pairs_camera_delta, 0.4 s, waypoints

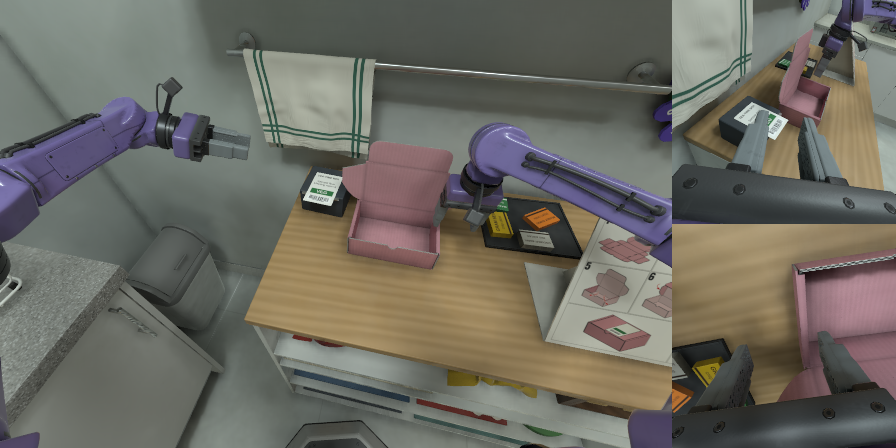R 267 -6 637, 2 56 83, -98 -14 12, 70. L -196 -163 601, 95 13 29, 10 75 -66, 33. Base. Camera 1441, 0 -65 -76

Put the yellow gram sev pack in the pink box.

R: position x=+45 y=+18 z=-15 rotation rx=+0.1 ry=+3.2 rz=+3.8 | L: position x=+7 y=-1 z=+1 rotation rx=+0.0 ry=+0.3 rz=+0.4 | base forward=+0 left=+0 turn_left=+3.2
